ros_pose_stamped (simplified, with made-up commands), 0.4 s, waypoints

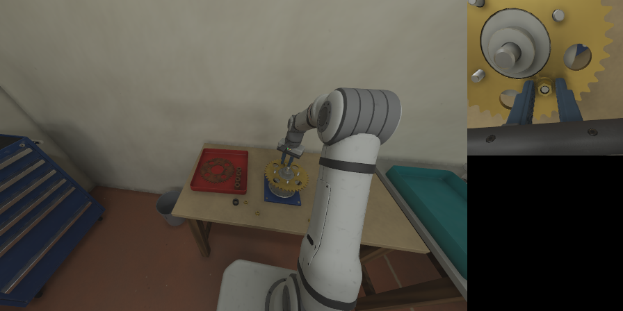R 604 2 147, 0 0 -100, 48 88 0, 24. Base. Head 10 42. Camera 6 165 703, 73 13 -67, 18 -98 0
pose: {position: {x: 0.6043, y: 0.0019, z: 0.1473}, orientation: {x: 0.247, y: 0.969, z: -0.001, w: 0.001}}
gripper: {position: 0.0240}
base: {forward: 0.0000, left: 0.0000, turn_left: 0.000}
head: {pan: 0.176, tilt: 0.734}

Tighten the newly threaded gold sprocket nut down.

pose: {position: {x: 0.6046, y: 0.0019, z: 0.1468}, orientation: {x: 0.242, y: 0.970, z: -0.001, w: 0.001}}
gripper: {position: 0.0000}
base: {forward: -0.0001, left: 0.0000, turn_left: 0.000}
head: {pan: 0.174, tilt: 0.732}
